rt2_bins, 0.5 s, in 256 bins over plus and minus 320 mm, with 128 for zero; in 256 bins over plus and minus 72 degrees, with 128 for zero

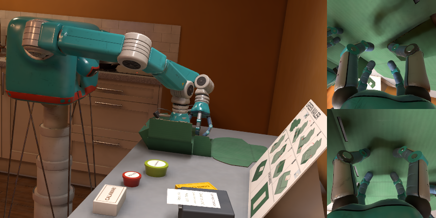R 509 -88 15, 1 0 -100, 75 66 1, 59, tips 0 -36 123, 36 0 123, 0 36 123, -36 0 123. L 583 8 41, -4 -50 -87, 4 87 -50, 41, tips 0 26 123, 27 0 123, 0 -28 123, -27 0 123. Base. Camera 548 -1447 433, -7 98 -21, 99 9 9

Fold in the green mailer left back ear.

0 128 128 128 128 128 128 133 128 128 128 128 128 128 128 128 128 128 128 128 129 128 127 128 128 128 169 128 128 128 128 128 128 128 128 128 128 128 128 128 128 128
